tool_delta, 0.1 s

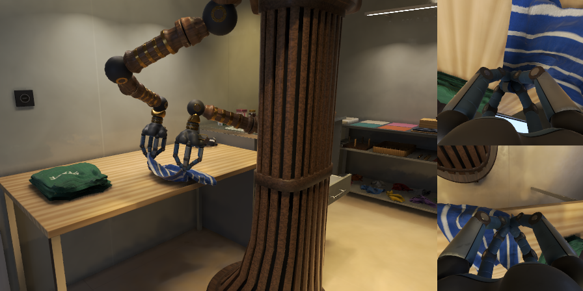R -156 420 1384, -18 97 -19, -98 -18 0, 1, tips 0 -11 173, 10 0 172, -2 9 172, -10 -2 172. L -360 420 1583, -18 96 -19, 88 25 41, 2, tips 0 11 175, 9 1 173, 2 -10 174, -10 2 174. Base. Camera 1319, 0 22 98, 100 0 0

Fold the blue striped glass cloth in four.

R492493490494505500499t500518486i471500478m502470476r529502478 L503507490508498500498t500478484i469499474m499534472r533497472 B500500500
